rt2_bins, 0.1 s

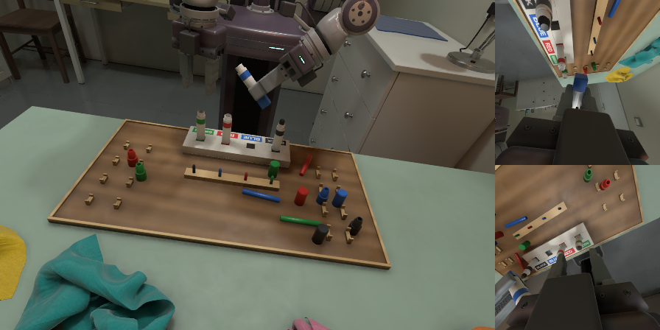R 392 -86 190, 0 0 -100, -27 -96 0, 46. L 404 41 205, 13 -70 -71, 96 -9 27, 20. Base. Camera 941 51 465, -75 -1 -66, -12 99 12

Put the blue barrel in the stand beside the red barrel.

0 126 132 135 147 123 131 140 128 128 128 128 128 128 254 128 128 128
